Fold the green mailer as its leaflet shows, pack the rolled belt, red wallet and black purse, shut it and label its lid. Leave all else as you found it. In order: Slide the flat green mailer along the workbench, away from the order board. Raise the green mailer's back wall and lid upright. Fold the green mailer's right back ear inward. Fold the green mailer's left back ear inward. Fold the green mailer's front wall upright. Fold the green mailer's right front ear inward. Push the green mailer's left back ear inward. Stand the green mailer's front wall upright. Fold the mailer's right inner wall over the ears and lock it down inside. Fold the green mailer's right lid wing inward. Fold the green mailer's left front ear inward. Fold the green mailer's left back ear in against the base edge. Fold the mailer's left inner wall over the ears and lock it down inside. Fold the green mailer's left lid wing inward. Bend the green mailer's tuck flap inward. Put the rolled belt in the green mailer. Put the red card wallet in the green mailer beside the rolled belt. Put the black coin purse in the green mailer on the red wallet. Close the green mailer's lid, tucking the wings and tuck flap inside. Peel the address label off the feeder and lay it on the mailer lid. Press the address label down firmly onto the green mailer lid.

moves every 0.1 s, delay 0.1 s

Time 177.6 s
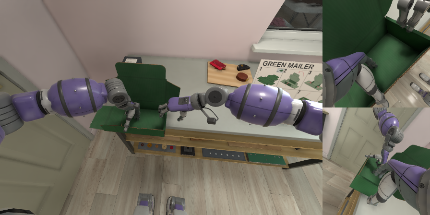C555 R514619327471595508407470519070t515504624i523589626m506589625r490541566e603557275 L464633326486588455472453416096t515519621i522405627m506402625r490460566e402557290 E505555

R534507512505508516500
R534507512505508516500
R533507512504508516500
R532507513504508516500
R530506519504508515500
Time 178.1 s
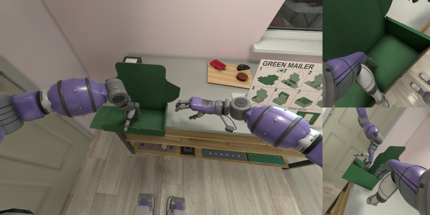C555 R531621333446582522423442528070t515504624i523589626m506589625r490541566e606570258 L464633326486588455472453416096t515519621i522405627m506402625r490460566e402557290 E505555

R526505527503507512500
R518504538502504507500
R506503544
R489501538
R476501524
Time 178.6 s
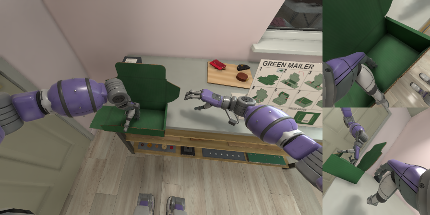C555 R537622351438574528433432530070t515504624i523589626m506589625r490541566e595575267 L464633326486588455472453416096t515519621i522405627m506402625r490460566e402557290 E505555

R470501507500501500500
R471501496
R478500484500502500500
R488500477500503500500
R491500473500504501500
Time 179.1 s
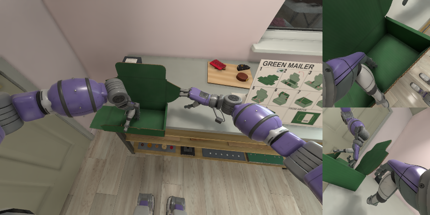C555 R525622347439574530434433532070t515504624i523589626m506589625r490541566e595578264 L464633326486588455472453416096t515519621i522405627m506402625r490460566e402557290 E505555

R489499474501506502500
R484495476501507501500
R481492481500508500500i501501500
R477488486499509499500
R474486491498509499500i503504500
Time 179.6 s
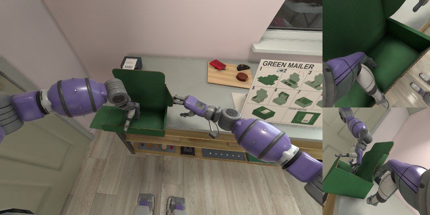C555 R517619336444574538439432541068t515504624i522586626m506589625r490541566e600578253 L464633326486588455472453416096t515519621i522405627m506402625r490460566e402557290 E505555

R473487496498509498500i503505499
R473489501499509498500i503506499
R476494505499508498500i502507499
R481498506498507499500
R488500505499504499500i501504500m501501500
